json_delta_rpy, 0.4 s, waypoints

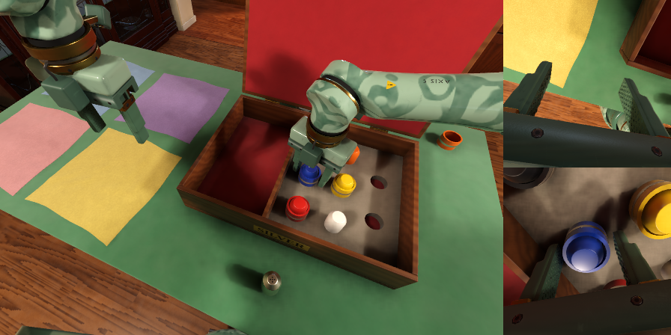R 486 -90 51, 1 0 -100, -56 -83 0, 54. L 435 249 202, 1 1 -100, -20 -98 -1, 72. Base. Head 6 54. Camera 183 7 480, 58 6 -81, 10 -100 0

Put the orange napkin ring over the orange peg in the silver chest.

{"right": {"position": {"x": 0.2, "y": 0.0, "z": 22.1}}}
